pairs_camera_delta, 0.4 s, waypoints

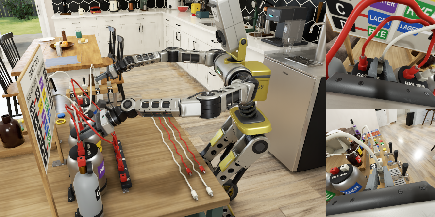R -383 -172 1525, -89 45 3, -19 -44 88, 16. L -305 101 981, -87 49 -4, -28 -43 86, 16. Base. Camera 1535, -2 -89 -45

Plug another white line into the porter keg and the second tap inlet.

R: position x=+0 y=+21 z=+11 rotation rx=+0.4 ry=+1.3 rz=-1.9 grip=-16 | L: position x=+0 y=+21 z=+11 rotation rx=+0.5 ry=+0.9 rz=-2.1 grip=-16 | base forward=+0 left=+0 turn_left=+0.0
